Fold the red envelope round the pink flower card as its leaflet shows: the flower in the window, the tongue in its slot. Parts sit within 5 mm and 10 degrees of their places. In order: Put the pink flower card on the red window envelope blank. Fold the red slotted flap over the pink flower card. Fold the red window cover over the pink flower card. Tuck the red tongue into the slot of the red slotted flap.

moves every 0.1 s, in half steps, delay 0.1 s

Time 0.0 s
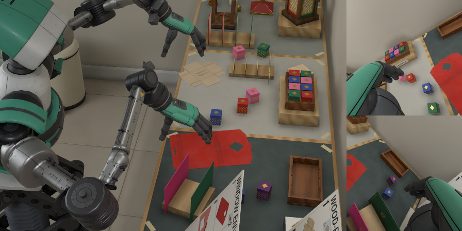C539 R499755544500600500600500506096t515488623i521606624m504606625r487607622l472604602e448735465 L499745630500600500400500493096t515512623i521394624m504394625r487393622l472396602e428737687

hold
B500503499
B500512498
B500523496
B500534493
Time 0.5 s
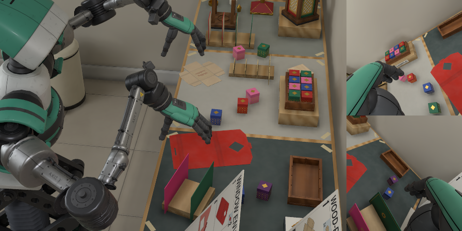C539 R499756545500600501600500506096t515488623i521606624m504606625r487607622l472604602e448735467 L499745631500600501400500493096t515512623i521394624m504394625r487393622l472396602e428737689

B501544491
B501551490
B501555490
B500557489
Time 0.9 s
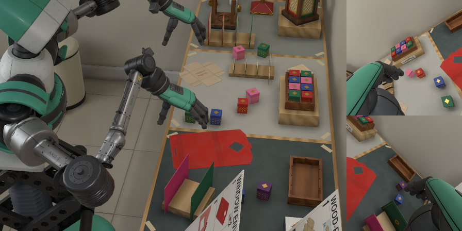C539 R497755562500600500600500503096t515488623i521606624m504606625r487607622l472604602e445735483 L500745648500600500400500496096t515512623i521394624m504394625r487393622l472396602e430737705

B500556489
B501553490
B501547491
B500539492
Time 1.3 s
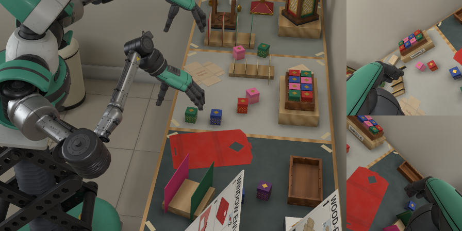C539 R496755583500600500600500500096t515488623i521606624m504606625r487607622l472604602e441735505 L501745668500600500400500499096t515512623i521394624m504394625r487393622l472396602e433737727

B500529494
B500518497
B500507499
hold
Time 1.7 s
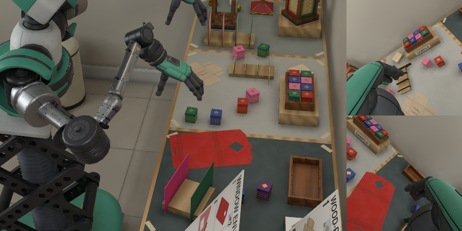C539 R496755592500600500600500499096t515488623i521606624m504606625r487607622l472604602e439735517 L502745678500600500400500501096t515512623i521394624m504394625r487393622l472396602e436737739

hold
hold
hold
L499500504
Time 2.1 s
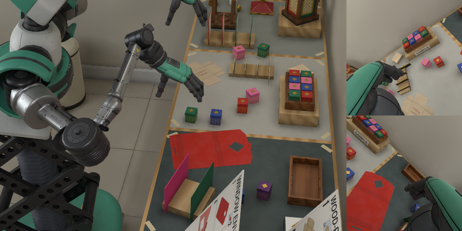C539 R496756591500600500600500498096t515488623i521606624m504606625r487607622l472604602e439735517 L502745676500600500400500501096t515512623i521394624m504394625r487393622l472396602e436737739

hold
Ri501500500r500489501l500498501
Ri502500500m501500500r500458494l502476507
Ri502500500m502500500r502437467l506446496
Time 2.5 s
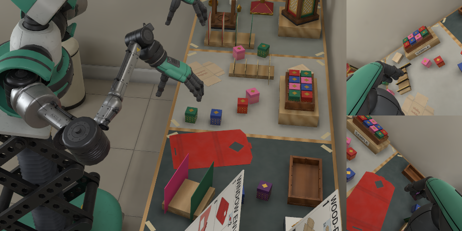C539 R496756591500600500600500499096t515488623i522605624m504606625r487600622l472602603e439735517 L502745677500600500400500501096t515512623i521394624m504394625r487393622l472396602e436737739

Rm502500500r503449447l507439468
Rr502476457l505461455
Rl501489465
Rl500501484
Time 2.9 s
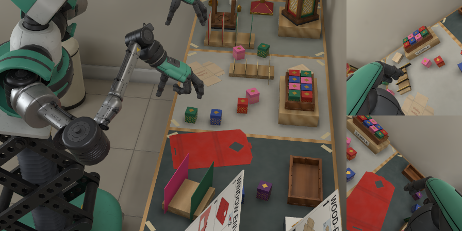C539 R496756591500600500600500499096t515488623i523606624m506606625r490539572l479537570e439735517 L502745677500600500400500501096t515512623i521394624m504394625r487393622l472396602e436737739

Ri501498501r500501495
R498500490500502500500t500506501i501491501m500494500l501500497 L502504491500502500500
R497504476500506500500t500511501i500486501m500488500 L504510479500508500500
R496512452500514500500t500511501i500488500m500488500 L507522458500516500500
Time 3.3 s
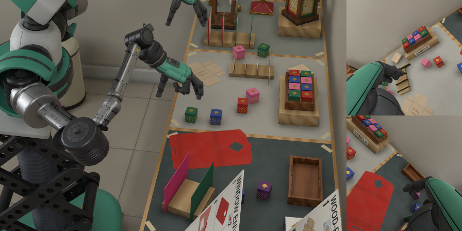C539 R495756590500600500600500497095t515491624i524599626m506603625r490540567l479539561e438735516 L503746676500600500400500502096t515512623i521394624m504394625r487393622l472396602e436737739

R495520428500522500500t500512500i500490500m500488500 L513532436500522500500
R493526409500526500500t500513500i500489500m500488500 L515542419500528500500
R493526401500528500500t500513500i500488500m500488500 L517546410500530498500
R493526399500528500500t500513500i500489500m500488500 L517546410500532498500
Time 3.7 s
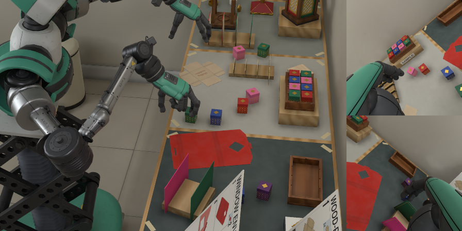C539 R494760574500600500598500481063t515507624i524584626m506587625r490540567l479539560e429737509 L505753661500600500402500520096t515512623i521394624m504394625r487393622l472396602e442741734

R493526401500528500500t500511500i500488500m500488500 L517546410498532498500
R493532409500526500500t500510500i500488500m500488500 L518546412498532498500e532518456
R495540421498522500500t500509500i500494500m500489500 L518546412498532498500
R496552446498516500500t500508500i500496500m500495500 L517546410500532498500
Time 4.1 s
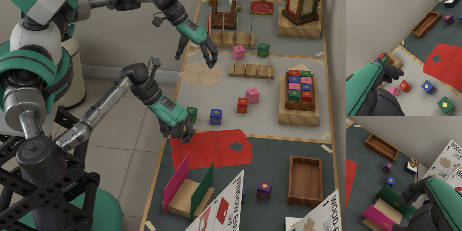C539 R493767554500600500593500462035t515520624i524569626m506572625r490540567l479539560e414737502 L509764642501600500409501542096t515512623i521394624m504394625r487393622l472396602e449745724

R498562470500510500500t500503500i500498500m500496500 L519548410500532498500
R499560488i500499500m500499500 L520546412498532498500
R500544498t500504499i500496499m500496499r500500499l500500499 L520546412498530498500
R500524500t500502500i500499500m500499500 L517546410498530498500
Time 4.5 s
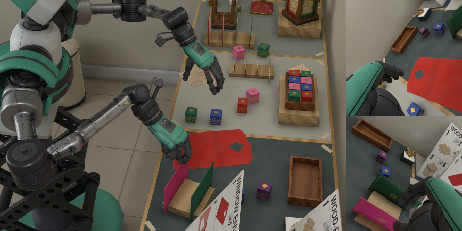C539 R493779547500600500590500457027t515525624i524567626m506567625r490540567l479539560e407738500 L513774623501600499422501562096t515512623i521394624m504394625r487393622l472396602e456750712

Rt500504499i500498499m500498499 L517546410498532498500e520510432
Rt500500501i500501500m500501500 L516550421498528498500
Rt500499500i500501500 L515556435500522498500
L511566457500516498500
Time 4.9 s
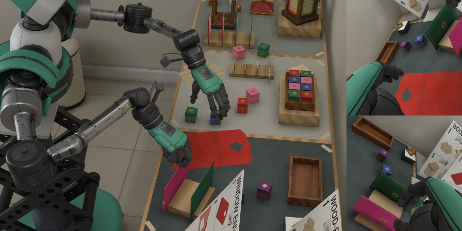C539 R493781547500600500590500457022t515528624i524565625m506565625r490540566l479539559e407739500 L517785605501600499437501578096t515512623i521394624m504394625r487393622l472396602e460753698

L506576478
L503580493498502500500
L502578500
L502564502
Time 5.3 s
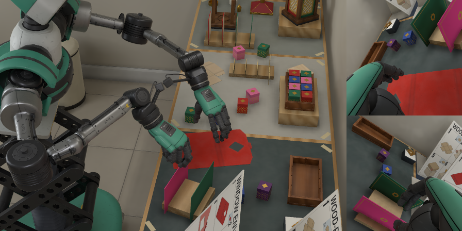C539 R493781548500600500590500457024t515527624i524566625m506566625r490540566l479539559e407739500 L518801600501600499442501581096t515512623i521394624m504394625r487393622l472396602e459759692

L500546500
L500524500
R498500500
L500500502
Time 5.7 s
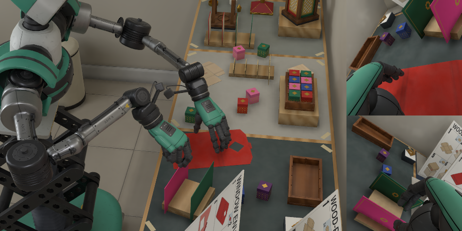C539 R493781548500600500590500457024t515527624i524566625m506566625r490540566l479539559e407739500 L518810600501600499442502581096t515512623i521394624m504394625r487393622l472396602e457764691

hold
R500500500
L500502500
L500508500
L502516500
L504524499500498498500
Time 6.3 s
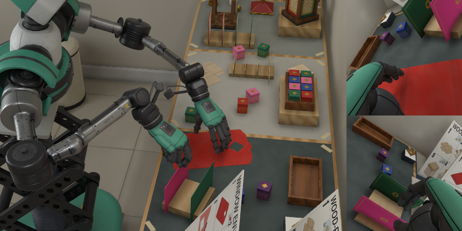C539 R493781548500600500590500457024t515527624i524566625m506566625r490540566l479539559e407739500 L518810601501600499442502581096t515512623i521394624m504394625r487393622l472396602e457764691

L504524499
L502518500e500500500
L500510500
hold
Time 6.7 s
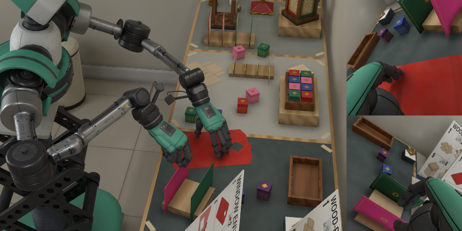C539 R493781548500600500590500457024t515527624i524566625m506566625r490540566l479539559e407739500 L519815600502600499441502581096t515512623i521394624m504394625r487393622l472396602e457766690

hold
hold
L500500500
L500502500
L500506500
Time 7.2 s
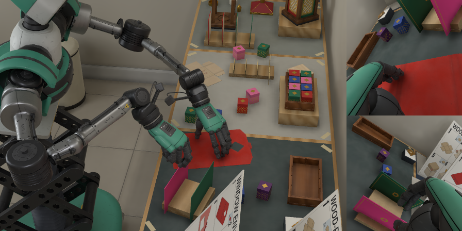C539 R493781548500600500590500457024t515527624i524566625m506566625r490540566l479539559e407739500 L519816600502600498441502581096t515512623i521394624m504394625r487393622l472396602e457765690

L500508500
L500508500
hold
L500510500
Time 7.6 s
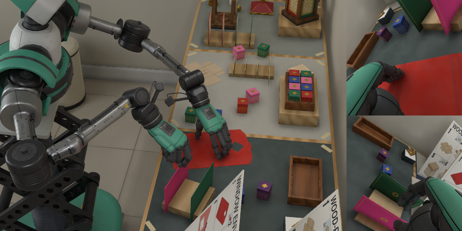C539 R492781548500600500590500457024t515527624i524566625m506566625r490540566l479539559e407739500 L519816600502600498441503581096t515513623i521394624m504394625r487393622l472396602e456766690

L500508500500504502500
L498508498500512502500
L497508495500522500500
L496508493502528500500m501499501
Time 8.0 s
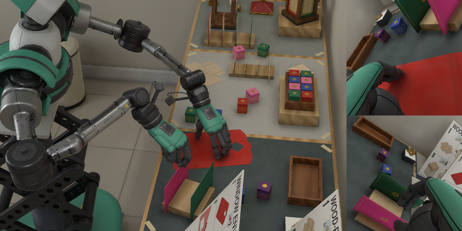C539 R492781548500600500590500457024t515527624i524566625m506566625r490540566l479539559e407739500 L519816600502600498445503584096t516513623i521394624m503394625r487393622l472396602e457766690

L498508492502530500500t498498501
L498508492500530502500t497497501m502500501
L499508494500524502500t497496501
L499508496500518502500t497496501
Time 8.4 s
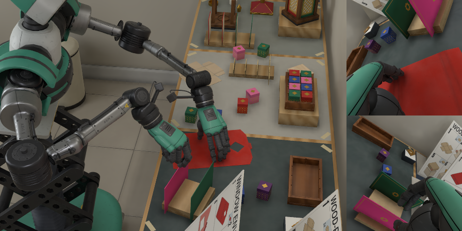C539 R492781548500600500590500457024t515527624i524566625m506566625r490540566l479539559e407739500 L518816598502600498463503593096t517514623i521394624m503392625r487393622l472396602e457765687

L498506498t496496501m502502500
Lm503502500
Lt496496501m503503500
hold
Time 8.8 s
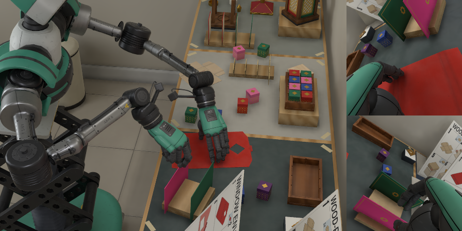C539 R492781548500600500590500457024t515527624i524566625m506566625r490540566l479539559e407739500 L518817598501600498468503595096t516513623i521394624m505392625r487393622l472396602e457765685

L500508500m501503501
Lt496495501
L500510500500502500500m500503501
L498510500500508500500
L498512500502514500500
L498512498502516500500m500503501
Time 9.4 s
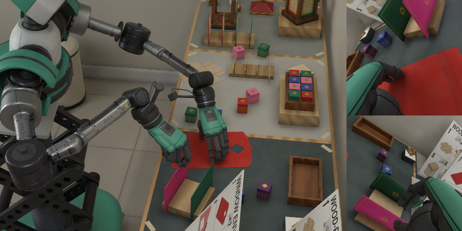C539 R492781548500600500590500457024t515527624i524566625m506566625r490540566l479539559e407739500 L518817598501600497470503595096t515513623i521394624m505393625r487393622l472396602e457765685

L498512498500516502500t497495501
L498512498500516502500
L498512500500516502500
L498512498500516500500
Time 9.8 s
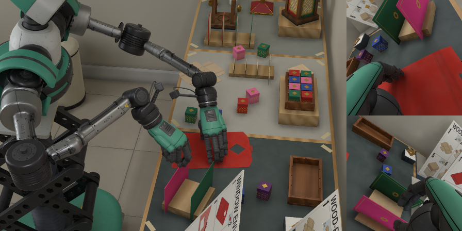C539 R492781548500600500590500457024t515527624i524566625m506566625r490540566l479539559e407739500 L518817598501600497479503598096t515513623i521394624m503394625r487393622l472396602e458765683

L498512498502516500500
L500512500502516500500t496494501m502501500
L498512498500516502500
Lt496494501
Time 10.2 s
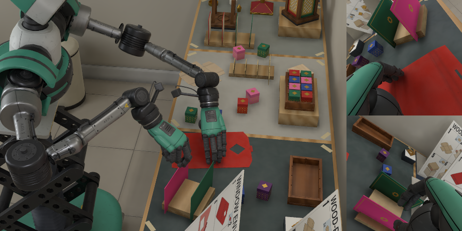C539 R492781548500600500590500457024t515527624i524566625m506566625r490540566l479539559e407739500 L518817597501600497489503599096t516512623i521394624m503395625r487393622l472396602e458764680

Lm502500501
Lt496492501
Lt496494501m502500501
Lt496495500
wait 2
Lt495495501
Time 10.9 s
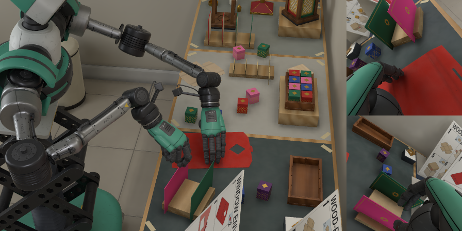C539 R492781548500600500590500457024t515527624i524566625m506566625r490540566l479539559e407739500 L517817597500600498492502600096t515511622i521394624m505393625r487393622l472396602e458764679

L500512500
Lt496495501
hold
Lt497495501m500501500
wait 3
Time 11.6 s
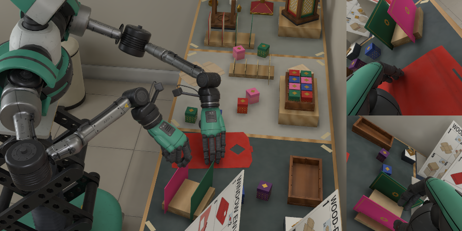C539 R492781548500600500590500457024t515527624i524566625m506566625r490540566l479539559e407739500 L517817597500600498493502600096t514511623i521394624m504394625r487393622l472396602e458764679

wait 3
Lt498496501m500501501
hold
hold
Lt498496500
hold
hold
Lt497496501
Lt498496501
hold
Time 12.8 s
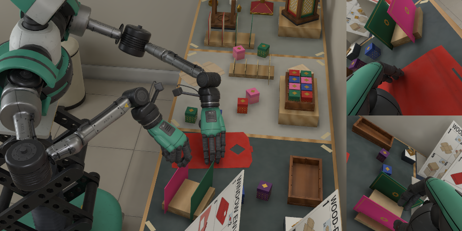C539 R492781548500600500590500457024t515527624i524566625m506566625r490540566l479539559e407739500 L517817597500600498493502600096t515511622i521394624m504393625r487393622l472396602e458764679

hold
Lt499495501
hold
Lm499501500
Lt499496501
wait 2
R504508499t500501500i500499500m500499500 L502506502
R506518499t500504500i500496500m500496500 L500500502
R506528499 L500490502
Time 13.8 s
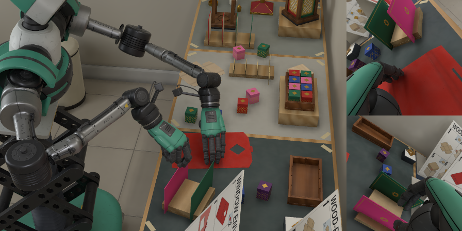C539 R492781548500600500590500457024t515527624i524566625m506566625r490540566l479539559e407739500 L517817597500600498493502600096t515511623i521394624m504393625r487393622l472396602e458764679

R506534499t500504500i500497500 L500480500t500497500
R502532500t500506499i499497499m500498499 L500472500t501501500m501500500
R500526500t500500501i500499500m500499500 L498466500t501504500m501499500
R500518500t500503499i500498499m500498499 L493456508500496500500t501504500
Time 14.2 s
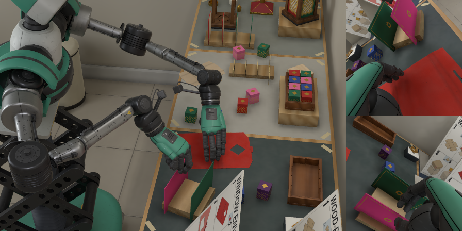C539 R494788547500600500590500457014t515532624i524561625m506562625r490540566l479539559e407740500 L517813597500600498493502600096t514508623i521394624m504394625r487393622l472396602e458763680

R500512500t501510497i499495499m500495499r500501498l500501498 L485448517500490500500
R500506500t500499500i500501501m500500501r500501500l500500501 L474450532502480500500t500501500
Rr500500501l500500501 L463458545502472502500
Rt499494502i501503501 L454464551500468502500
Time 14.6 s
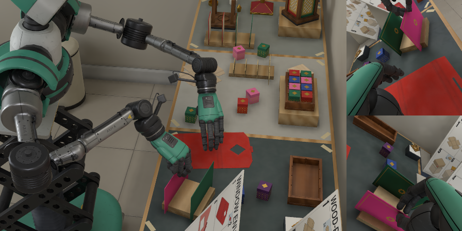C539 R494791547500600500590500457005t516538622i523558624m506558624r490540565l478539558e407741500 L515803601501600498485502599096t515512623i521394624m504394625r487393622l472396602e459761688

L452466553500466502500
L450468554500466502500e478490578
L451470556502466502500
L451468556503464503500
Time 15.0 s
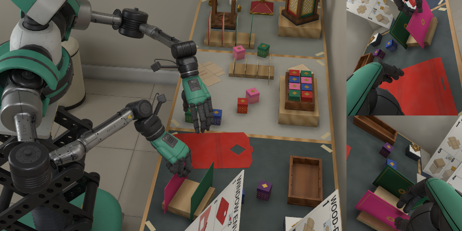C539 R494791547500600500590500457014t515532624i524561625m506561625r490540566l478539560e407741500 L505795612501600498461502592096t515512623i521394624m504394625r487393622l472396602e454761707

L452468553501464504500
L452468553500464502500
L453468555502466502500
L454468553502466502500
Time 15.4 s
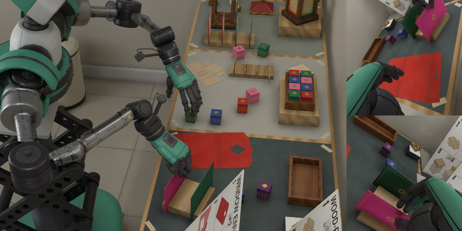C539 R494791547500600500590500457014t515532624i524561625m506561625r490540566l478539560e407741500 L495788624501600499438502579096t515512623i521394624m504394625r487393622l472396602e448758720

L459470548502468502500
L469478535502476502500
L481486525500484502500
L490494512
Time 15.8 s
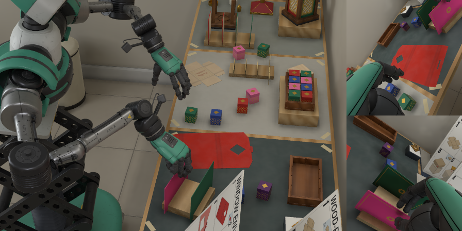C539 R494791547500600500590500457014t515532624i524561625m506561625r490540566l478539560e407741500 L486782634501600500422501563096t515512623i521394624m504394625r487393622l472396602e443756728

hold
hold
L500498498
hold
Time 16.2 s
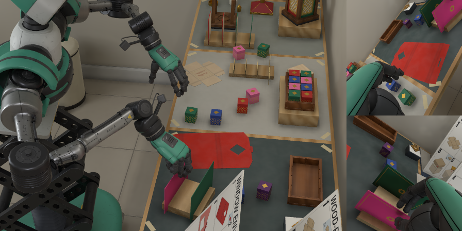C539 R494791547500600500590500457014t515532624i524561625m506561625r490540566l478539560e407741500 L485782635500600499420501561096t515512623i521394624m504394625r487393622l472396602e442755729

hold
hold
L500498500
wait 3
R498500500500498498500t500506500i500495500m500495500
R497500503
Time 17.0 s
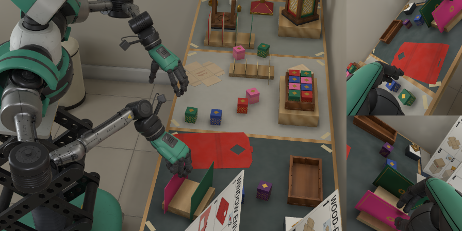C539 R494791547500600500590500457014t515532624i524561625m506561625r490540566l478539560e407741500 L485781635500600499421500561096t515512623i521394624m504394625r487393622l472396602e442755729

Ri500494500m500495500
Rt500505500i500494500m500495500
Rt500505500i500494500m500495500
Rt500505500m500496500
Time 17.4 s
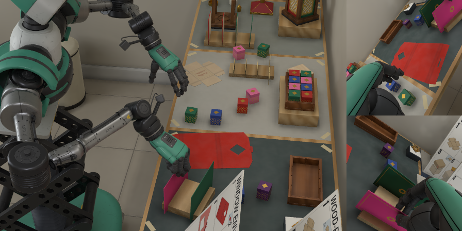C539 R493791548501600500591499458001t515538625i524555626m506555626r490540566l478539560e406740500 L485781635500600499421500561096t515512623i521394624m504394625r487393622l472396602e442755729

Rt501504498i499498498m500499498r500500499l501500499
Rt501508497i498497498m500498498r500500497l501500497
Rm500498498
Rt501508498i499494499m500495499r500500497l501500497
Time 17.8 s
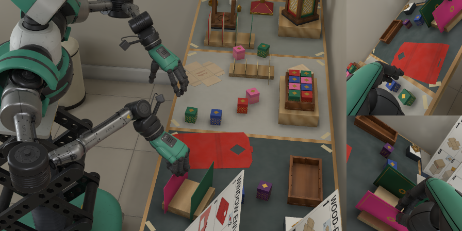C539 R493791548501600500591499458000t515540625i524553625m506553625r490540565l479539559e406740500 L485781635500600499421500561096t515512623i521394624m504394625r487393622l472396602e442755729

R500498498r500500497l500500498
hold
Rt501509497i499495498r500500497l500500498
hold
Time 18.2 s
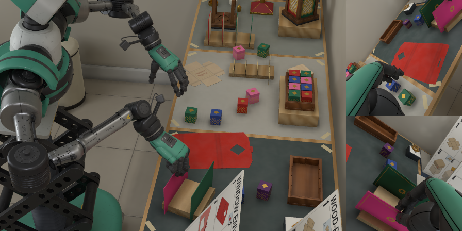C539 R493791547501600500591499458000t515539625i524552626m506552626r490540561l479539555e406740500 L485781635500600499421500561096t515512623i521394624m504394625r487393622l472396602e442755729

Ri499496498r500501498l501501498
hold
R498496500
R498488500r500501499l500501499
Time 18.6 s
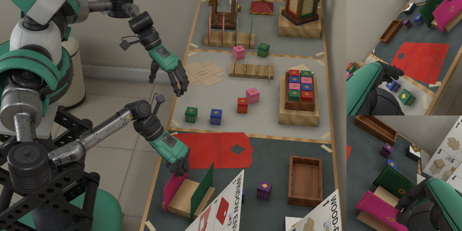C539 R493791547501600500591499458000t515540625i524552626m506552626r490540559l479540553e406740500 L485781635500600499421500561096t515512623i521394624m504394625r487393622l472396602e442755729

R500476500
R500464500
R500450500r499501499
R498438500
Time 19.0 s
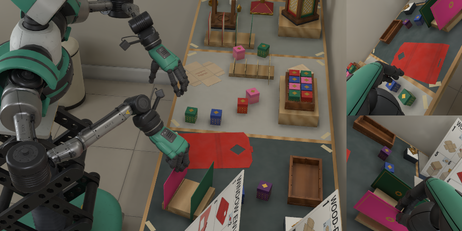C539 R493785547501600500591499458000t515540625i524552626m507552626r490541558l479541553e406740500 L485781635500600500421500561096t515512623i521394624m504394625r487393622l472396602e442755729

R502448508501498504500e515488503
R508474519502496508500
R518496537503492514500
R529504557505486522500
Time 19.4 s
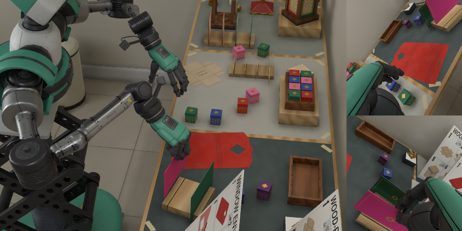C539 R494777550497600501591503460000t515540625i524552626m507552626r490542558l479541552e409738500 L485781635500600500421500561096t515512623i521394624m504394625r487393622l472396602e442755729

R536504570506482527500
R539504577506482529500 L500500500
R540506579506482529500
R540508579506480529500
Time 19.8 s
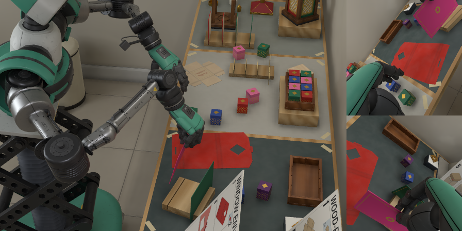C539 R501778565476597504593524472000t515540625i524552626m507552626r490542558l479541552e427741508 L485781635500600500421500561096t515512623i521394624m504394625r487393622l472396602e442755729

R537516578506482529500
R535526576506482529500e571502575
R534536572506482527500
R533546569505484525500
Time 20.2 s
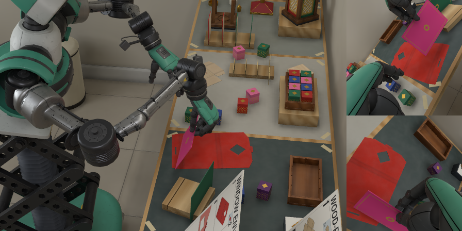C539 R508782582455589503588545486000t515540625i524552626m507552626r490542558l479541552e445743524 L485781635500600500421500561096t515512623i521394624m504394625r487393622l472396602e442755729

R530554565505486523500
R530552561505486522500
R525544550504488518500
R516532537504492511500
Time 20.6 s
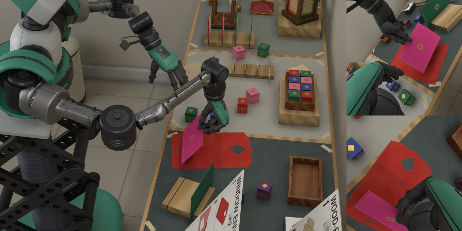C539 R514792595439579500579561497000t515540625i524552626m507552626r490542558l479541552e456746542 L485781635500600500421500561096t515512623i521394624m504394625r487393622l472396602e442755729

R509518521503496505500
R504506507
R502500500500500500500
hold
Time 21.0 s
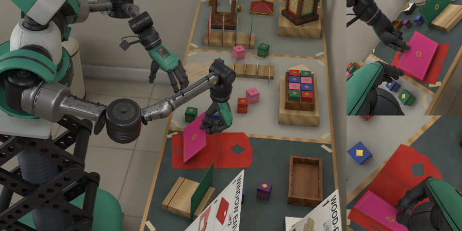C539 R515796599436576499576564501000t515540625i524552626m507552626r490542558l479541552e458747550 L485781635500600500421500561096t515512623i521394624m504394625r487393622l472396602e442755729

hold
R500504500
R500508498498500498500
R500516498496498499500
